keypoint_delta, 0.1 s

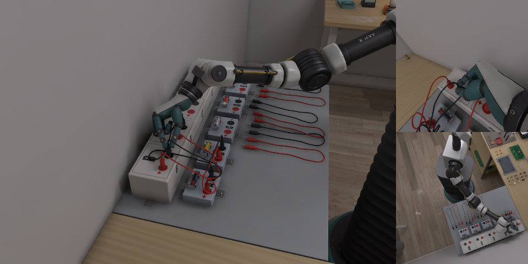R -93 632 739, 2 67 -74, -100 -1 -4, 0, tips 17 35 125, 16 52 126, 6 44 70, -10 40 63, -22 40 56. Base. Camera 1576, -1 63 78, 100 2 0

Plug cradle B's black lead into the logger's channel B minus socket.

R502514500505503502497504502t499508498i501493498m500500500r500500500l500500500 B500500500
